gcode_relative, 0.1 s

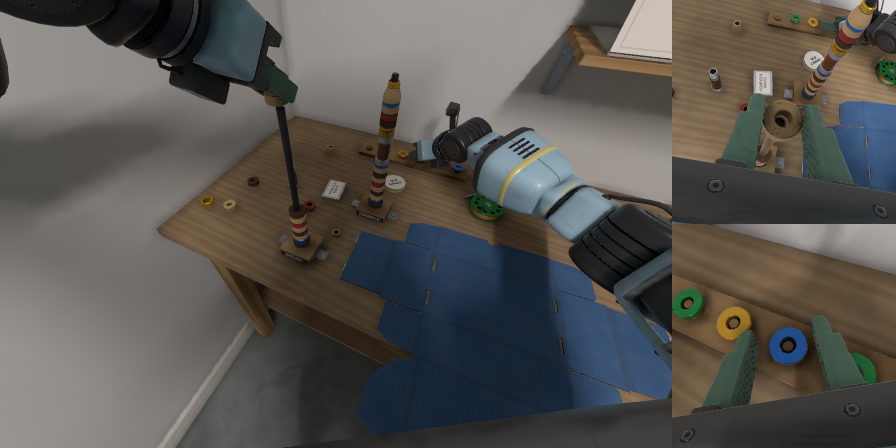R 812 -314 838, 76 3 -65, 6 -100 1, 43. L 542 33 1133, 63 -43 -65, -57 -82 0, 29. Base. Head -6 49. Camera 209 -8 1258, 66 -7 -75, -10 -99 0

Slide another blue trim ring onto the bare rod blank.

T1 G91 G1 X-0.4 Y0.6 Z0.3 A0.0 B0.1 C0.0 S26.0
T2 G91 G1 X0.4 Y0.4 Z-7.5 A0.0 B0.0 C0.0 S25.1
